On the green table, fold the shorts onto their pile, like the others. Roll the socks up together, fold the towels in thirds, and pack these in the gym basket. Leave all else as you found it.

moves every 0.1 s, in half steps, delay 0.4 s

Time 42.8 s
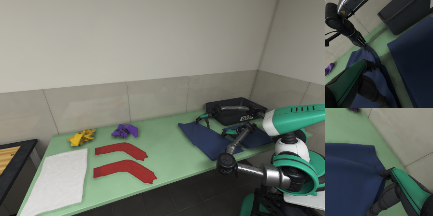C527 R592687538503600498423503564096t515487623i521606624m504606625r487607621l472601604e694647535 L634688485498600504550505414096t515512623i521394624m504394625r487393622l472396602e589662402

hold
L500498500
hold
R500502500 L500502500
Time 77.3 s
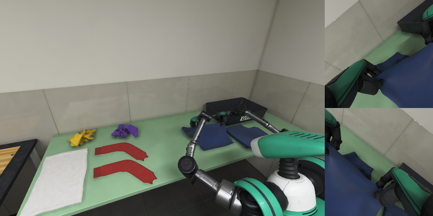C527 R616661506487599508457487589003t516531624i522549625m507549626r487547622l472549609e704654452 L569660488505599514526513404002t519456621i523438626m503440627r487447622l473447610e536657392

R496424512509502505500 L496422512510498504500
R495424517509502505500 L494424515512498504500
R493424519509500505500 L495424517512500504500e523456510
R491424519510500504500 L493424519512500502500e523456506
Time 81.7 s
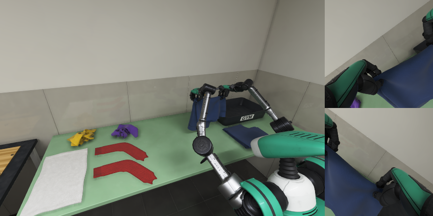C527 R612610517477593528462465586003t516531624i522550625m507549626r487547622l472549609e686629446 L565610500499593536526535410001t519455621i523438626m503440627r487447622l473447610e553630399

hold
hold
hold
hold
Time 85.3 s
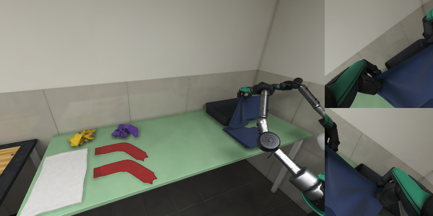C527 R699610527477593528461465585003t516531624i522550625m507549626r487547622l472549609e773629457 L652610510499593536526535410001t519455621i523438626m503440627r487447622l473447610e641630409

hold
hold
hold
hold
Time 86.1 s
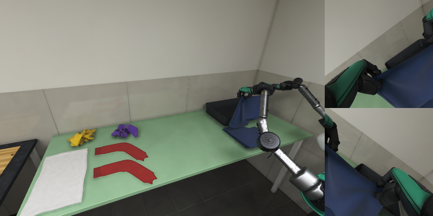C527 R700610528477593528461465585003t516531624i522550625m507549626r487547622l472549609e773629457 L652610510499593536526535410001t519455621i523438626m503440627r487447622l473447610e641630409

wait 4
R499500508502500500500 L497500508502500500500
R495504517506500503500 L495502517506500501500
R489508531508500503500 L491508531510500504500
R488510541509502505500 L488510541512498504500
R485510544511502506500 L485512544512498504500
R487510545511502506500 L485510544512500502500
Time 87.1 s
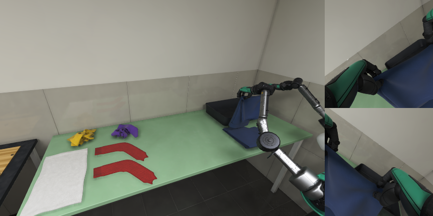C527 R699610528477593528461465585003t516531624i522550625m507549626r487547622l472549609e773629457 L652610510499593536526535410001t519455621i523438626m503440627r487447622l473447610e641630409

R487510543511500506500 L485510544514500502500
R485512542511500506500 L485510544514498502500
R488518541511502506500 L486516540514498504500
R488524537511502506500 L488524537512500504500
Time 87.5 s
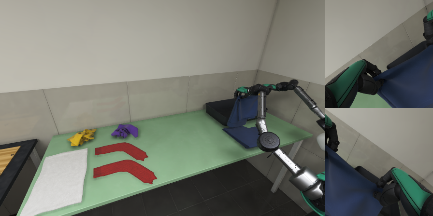C527 R697612536474591534463459583003t516531624i522550625m507549626r487547622l472549609e771631457 L649612518497591542526541413001t519455621i523438627m503440627r487447622l473447610e643631411

R492534527509502505500 L490536527510500504500
R496542516508500503500 L496542516508498501500
R500542498506500503500 L500544498508498501500
R507540483506500503500e550538518 L505540483
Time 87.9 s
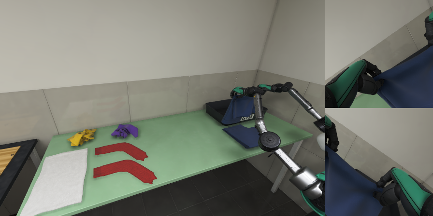C527 R694615545472587540465452580003t516532624i522550626m507550626r487547622l472549609e767633457 L646615528495587549526549417001t519455621i524438627m503440627r487447622l473447610e646633414

R511538471 L509538471504500501500
R513538466502500502500 L513536466m502514493e453534475
R516536464502500502500 L514536464502500500500e456532473
R516536462504500503500 L514536464504500501500e460532474
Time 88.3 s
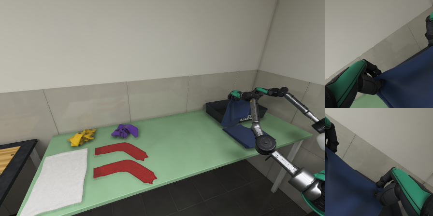C527 R693623549470584545467447578003t516532624i522550626m507550626r487547622l472549609e770640460 L645623532493584554526554420001t519455621i524438627m503440627r487447622l473447610e642641414

R514530462 L514532462504500501500
R514532460504500501500 L514532460504500501500
R514532462504500503500 L514532462504500501500
R516534462 L514532464504500501500
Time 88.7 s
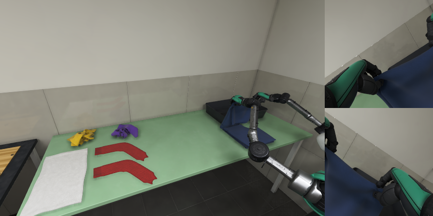C527 R695632543469582547468444577003t516532624i522550626m507550626r487547622l472549609e781648463 L647632525493582556525556421001t519455621i524438627m504440627r487447622l473447610e633648409

R516530464502500502500 L514532464504500501500
R514530462504500503500 L514532462504500503500
R514532462e538516492 L514532462
R514530464504500501500 L514530464502500500500
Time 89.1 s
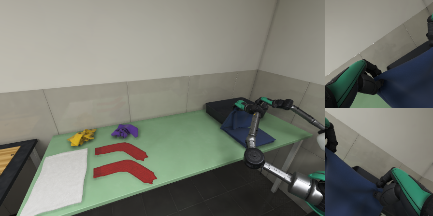C527 R698638535468580550469441575003t516532624i522550626m507550626r487547622l472549609e790654463 L650638518492580559525559423001t519455621i524438627m504440627r487447622l473447610e626655403

R510522473 L508522473504500501500
R507516483 L507516483
R503506492500500500500 L503506492
hold
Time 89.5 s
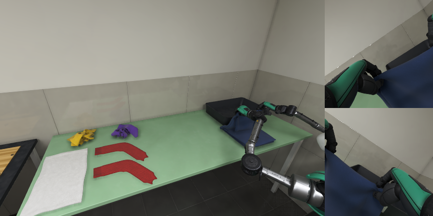C527 R700645528466579552470439573003t516532624i522550626m507550626r487547622l472549609e798659462 L653645511491579561524561425001t519455621i524438627m504440627r487447622l473447610e621661398

hold
hold
hold
hold
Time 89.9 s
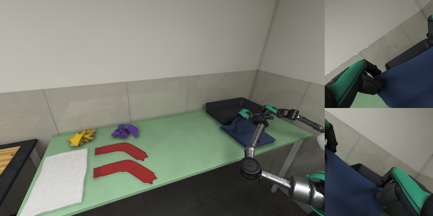C527 R702649524466578553470438572003t517532624i522550626m507550626r487547622l472549609e801661461 L654649507491577563524563426001t519455621i524438627m504440627r487447622l473447610e619663395

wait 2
R503502492 L504504490
R507508483502500502500 L507508483502500500500
R511516471504500503500 L509516471504500501500
R514520464506500503500 L514518464506500501500e484510475
R516522460506502503500 L514524460504498501500e484510473
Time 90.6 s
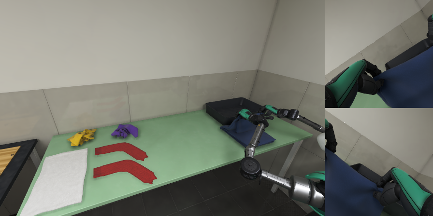C527 R702649524466578553470438572003t517532624i522550626m507550626r487547622l472549609e801661461 L654649507491578562524562426001t519455621i524438627m504440627r487447622l473447610e619663395

R514524460506502503500 L514524462504498501500e486512474
R514526462506500503500 L514526462506500501500
R514530464504500503500 L514530464506500501500
R513532466506500503500 L513532466506500503500
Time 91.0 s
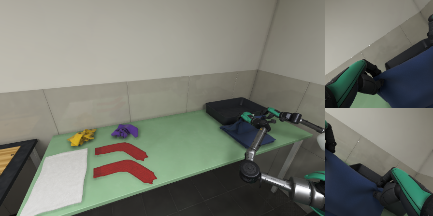C527 R704652518465576555471435571003t517532624i522550626m507550626r487547622l472549609e805663459 L656652501491576565524565428001t519455621i524438627m504440627r487447622l473447610e617665391

R513530466506500503500 L513532466506500503500
R511532465506500503500 L513532466506500501500
R511530465506500503500e522512487 L511532465506498501500
R513532466506500503500e523510485 L511532467506498501500
